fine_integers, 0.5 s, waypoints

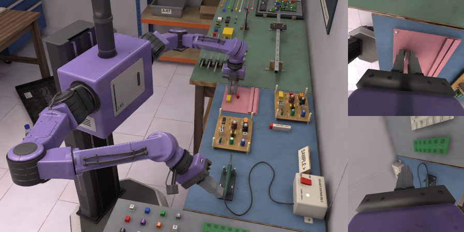R 594 -246 953, 74 21 -64, -62 -17 -77, 0. L 368 448 818, 0 0 -100, 97 23 0, 16. Base. Camera 835 -920 1748, -39 70 -60, 87 49 -1
59359,-24649,95259,-18824,14293,-6634,0,36754,44844,81763,19448,24653,-28,1575,0,0,0

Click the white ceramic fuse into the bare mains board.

59357,-24694,95283,-18811,14283,-6656,0,36767,44741,82637,19339,24732,-36,0,-4,-2,-7
